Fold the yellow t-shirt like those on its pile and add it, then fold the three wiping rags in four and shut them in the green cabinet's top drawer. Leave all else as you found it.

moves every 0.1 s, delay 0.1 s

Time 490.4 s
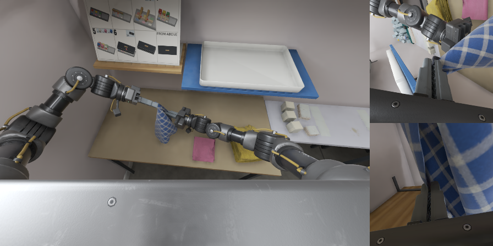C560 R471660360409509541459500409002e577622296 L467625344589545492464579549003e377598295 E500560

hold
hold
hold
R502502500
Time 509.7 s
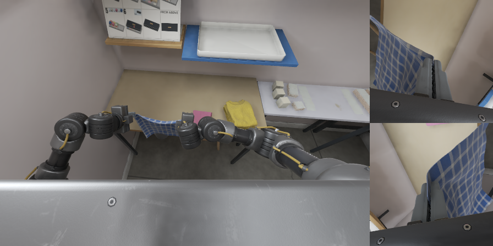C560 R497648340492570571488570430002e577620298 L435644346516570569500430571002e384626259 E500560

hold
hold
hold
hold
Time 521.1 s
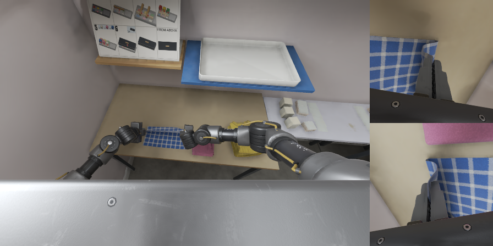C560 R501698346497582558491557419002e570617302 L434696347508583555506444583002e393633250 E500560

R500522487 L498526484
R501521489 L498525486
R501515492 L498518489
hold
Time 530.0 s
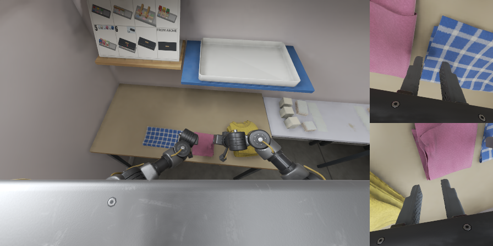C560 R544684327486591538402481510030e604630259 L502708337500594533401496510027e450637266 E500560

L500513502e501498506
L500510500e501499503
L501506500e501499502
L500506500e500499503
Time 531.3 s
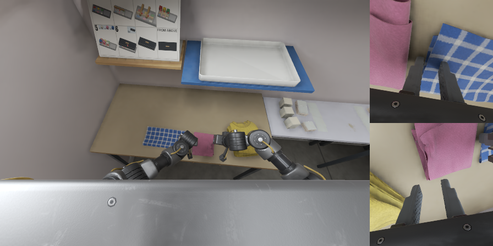C560 R544684327486591538402481510030e605630259 L502713337500594533401497510024e450636268 E500560

hold
L499503500500500500497
L498503500
L498503500500500499497
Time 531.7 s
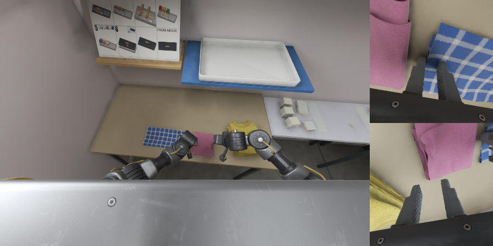C560 R544684327486591538402481510030e604630259 L501713337500594533401496510019e450636268 E500560

L497503500
L497503500499500500497
L497503500
L497503500
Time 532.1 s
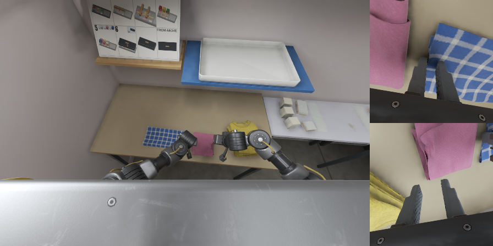C560 R544684327486591538402481510030e604630259 L501713338500595533401497510015e449636268 E500560

L496503500
hold
L495503500500500500497
L495503500500500500496
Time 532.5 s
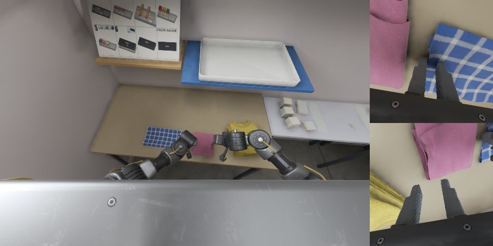C560 R544684327486591538402481510030e604630259 L501713338501595533401497510013e449636268 E500560

hold
L495503500
hold
L495503500
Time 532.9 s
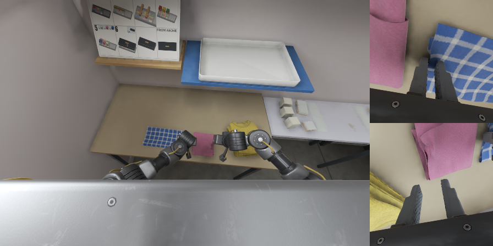C560 R544684327486591538402481510030e604630259 L501713338501594533401498510012e448636267 E500560

L496503500500500501497
hold
hold
L496503500499500501495
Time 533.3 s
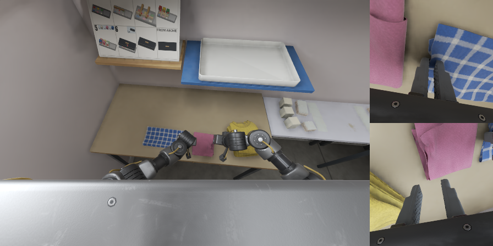C560 R544684327486591538402481510030e604630259 L500713338501594533401497510010e448636267 E500560

L496504500499500501495
hold
hold
hold
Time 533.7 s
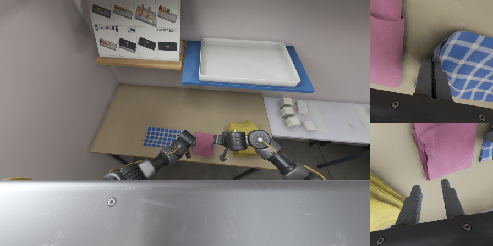C560 R544684327486591538402481510030e605630259 L500713338501594533401497510003e448636268 E500560

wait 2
L497497499500500499500
L495490499
L494484500501500498500
L494481501501500498500
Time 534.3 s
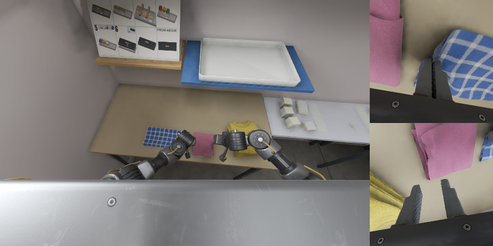C560 R544685327486591538402481510030e604630259 L499712338501594533401498510002e446637266 E500560

L492481501501500497500
L491481502500500497500
L489483502500500497500
L488483502500500497500
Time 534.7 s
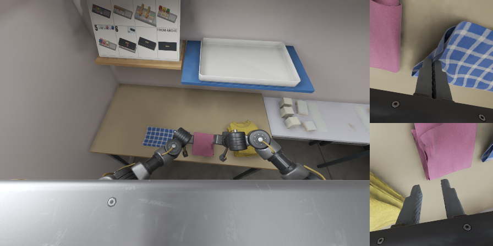C560 R544684327486591538402481510030e604630259 L496704338505594534401501510002e441639263 E500560

L488483502500501496500
L488482502499501496500
L486484501499501496500
L484485502500500496500
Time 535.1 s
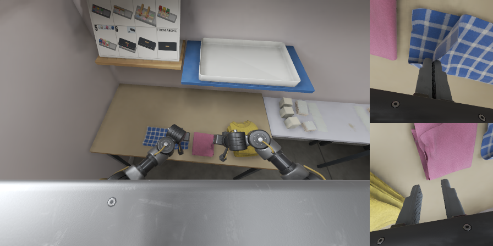C560 R544684327486591538402481510030e605630259 L491697339510594533401506511002e438640259 E500560

L482487502500501496500
L481486503500501496500
L481486503499501496500
L482487503499500496500
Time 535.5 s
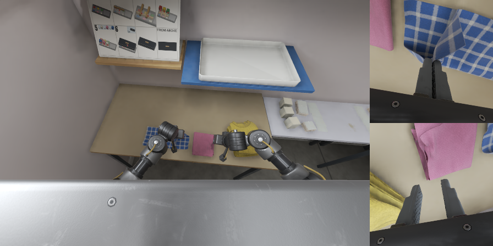C560 R544684327486591538402481510030e604630259 L486692339515593533401511512002e438641254 E500560

L488491502500500497500
hold
hold
hold
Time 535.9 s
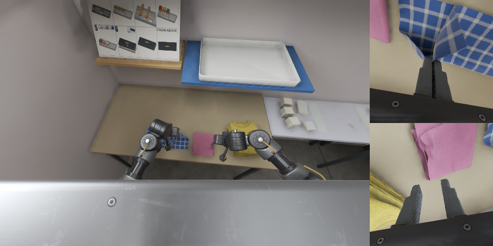C560 R544684327486591538402481510030e604630259 L481689340518593533402515513002e441641250 E500560

hold
hold
hold
L499500500
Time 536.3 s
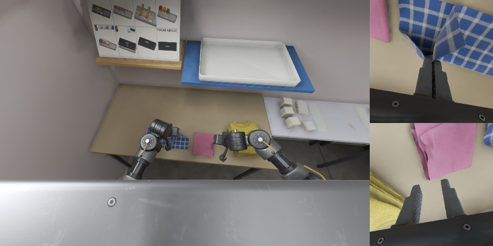C560 R544684327486591538402481510030e604630259 L481689340518593533402515512002e441641250 E500560

hold
hold
hold
hold
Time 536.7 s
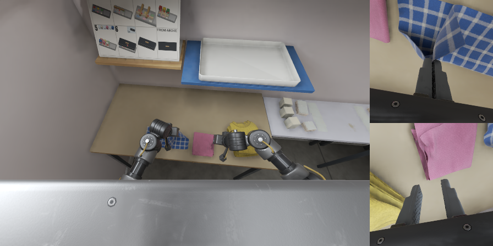C560 R544684327486591538402481510030e604630259 L480689340518593533402515512002e441641250 E500560

hold
hold
L507505499500500502500
L514510498500499504500
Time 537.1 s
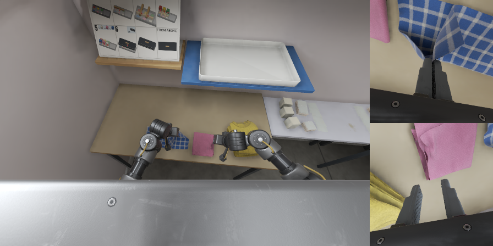C560 R544684327486591538402481510030e604630259 L481689340518593533402515512002e441641250 E500560

L519513498500499506500
L519513498500499506500
L519513497501499506500
L518514497501499506500
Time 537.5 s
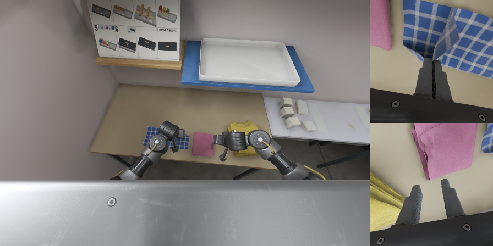C560 R544684327486591538402481510030e604630259 L487693340511594533401508511002e437640257 E500560

L516514497500499505500
L514515498499499504500
L513516498499500504500
L512516498500500504500
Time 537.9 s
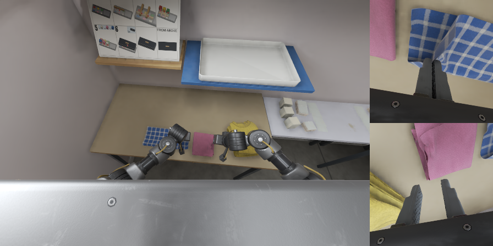C560 R544684327486591538402481510030e604630259 L493699339504594533400501510002e438639263 E500560

L512516497500500504500
L512516498499499503500
L512515498
L510515498
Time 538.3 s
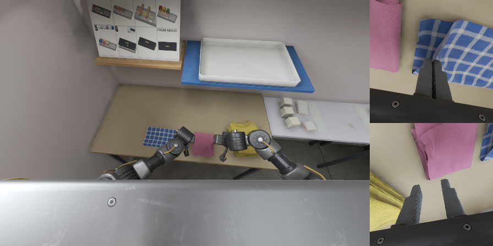C560 R544684327486591538402481510030e604630259 L498706338499595532400496509002e445637267 E500560

L509515498500501500500
L508514499
L505509499
hold
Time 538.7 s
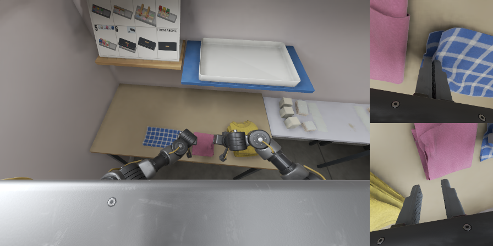C560 R544684327486591538402481510030e604630259 L501711337500595532401496510002e448636268 E500560

hold
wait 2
L499498500500500499538
L498496500
L498496500
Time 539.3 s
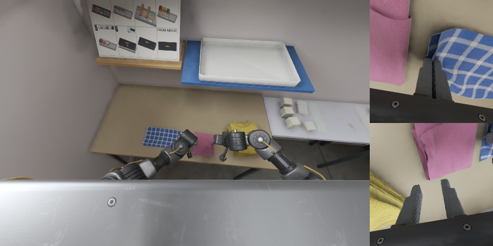C560 R544685327486591538402481510030e604630259 L501711337500595532401497510004e448636268 E500560

L498497500
hold
hold
hold
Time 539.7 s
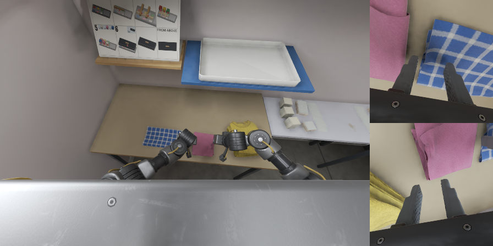C560 R544685327486591538402481510030e604630259 L501710337500595532401497510040e447637267 E500560

L500503499
L500505499500500501500
L500507498
L500506499
L499506499
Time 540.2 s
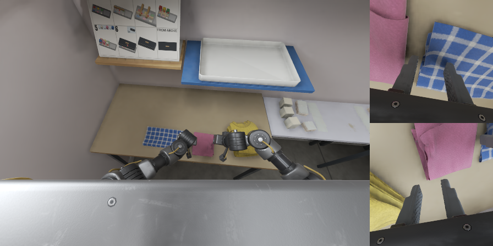C560 R544684327486591538402481510030e604630259 L501711337500595532401496510040e448636268 E500560

L499506499
hold
hold
hold
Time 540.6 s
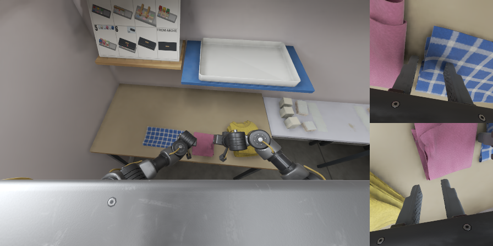C560 R544684327486591538402481510030e604630259 L500713337500595533401496510040e448636268 E500560

L499502500500500500497
L499502500500500500496
L498502500
L498502500500500500497
hold
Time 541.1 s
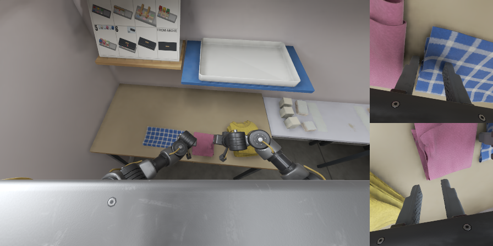C560 R544684327486591538402481510030e604630259 L500713337499594533401496510034e448636268 E500560

L500502500500500500497
hold
L500502500500500500497
hold
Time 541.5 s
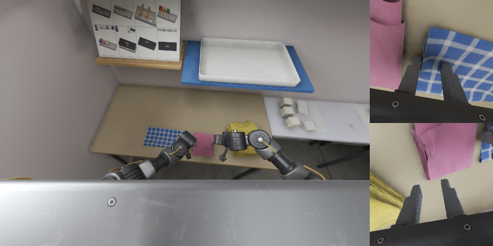C560 R544684327486591538402481510030e605630259 L500713337499594533401496510028e448636268 E500560

L500502499500500500497
hold
L501502499499500499497
hold
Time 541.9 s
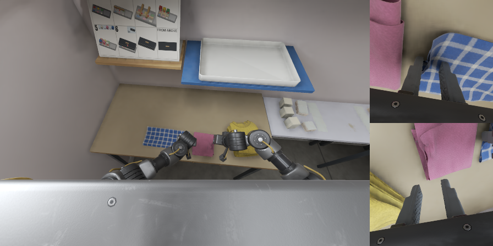C560 R544684327486591538402481510030e604630259 L500713337499594533401495510026e448636268 E500560

L501502500499500499497
L501502500500500500500
L501502500500500500497
hold
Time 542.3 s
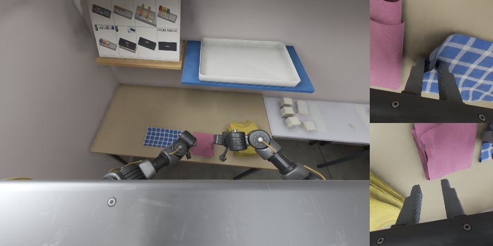C560 R544684327486591538402481510030e605630259 L500713337499594533401496510021e448636268 E500560

L500502499500500499497
hold
L500502499500500500497
hold
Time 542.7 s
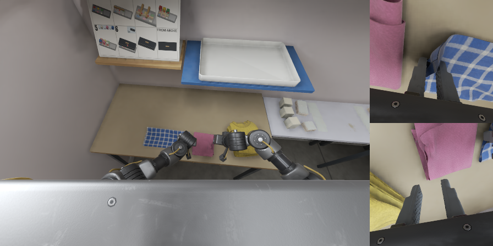C560 R544684327486591538402481510030e604630259 L500713337499594533401496510013e448636268 E500560

L500502500499500500497
hold
L500502500499500500497
L500502499500500500500
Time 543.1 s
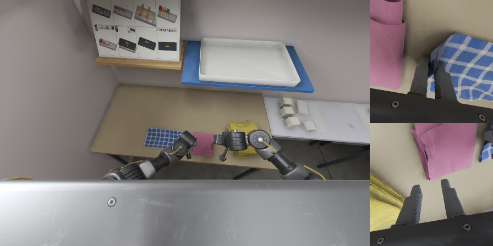C560 R544684327486591538402481510030e604630259 L500713337499594533401496510011e448636268 E500560

L499502499500500500497
hold
hold
hold
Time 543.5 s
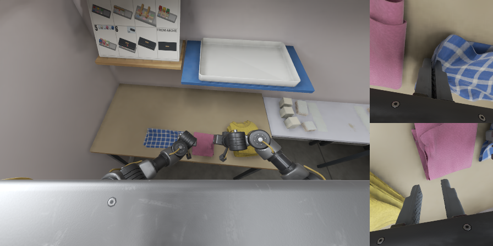C560 R544684327486591538402481510030e604630259 L500713337500594533401496510003e448636268 E500560

hold
L498503500
L497503500
hold
hold
L496503500
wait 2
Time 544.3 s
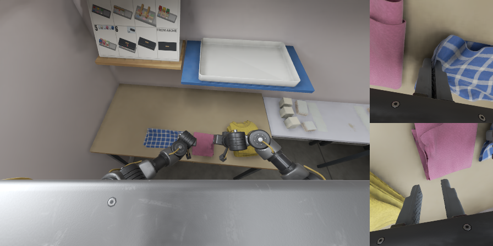C560 R544684327486591538402481510030e604630259 L500713337500594533401496510003e448636268 E500560

L496503500
L495503500
hold
hold
L496503500
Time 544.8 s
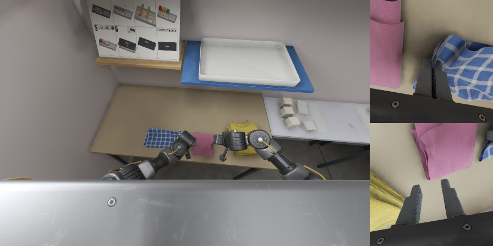C560 R544684327486591538402481510030e604630259 L499713337500594533401496510003e447637267 E500560

L495503500
hold
L495503500
hold
L495503500
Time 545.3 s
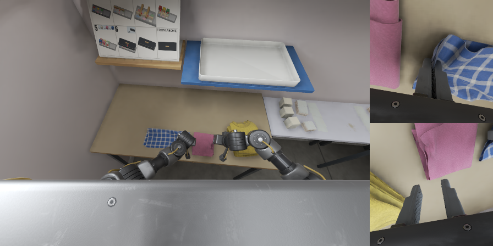C560 R544684327486591538402481510030e604630259 L499713337500594533401496510003e447637267 E500560

hold
hold
L495503499
hold
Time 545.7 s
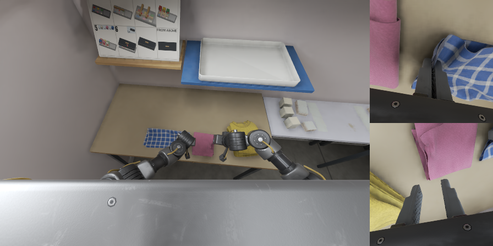C560 R544684327486591538402481510030e604630259 L499713337500594533401496510003e447637267 E500560

hold
L496503500
L495503500
hold
hold
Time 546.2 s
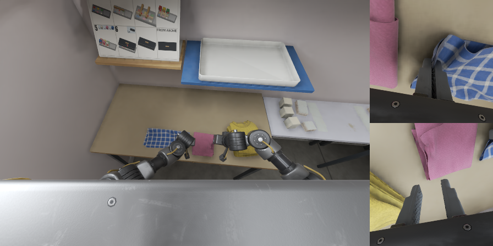C560 R544684327486591538402481510030e604630259 L498713337500594533401496510003e446637267 E500560

L495503500
hold
hold
L495503499
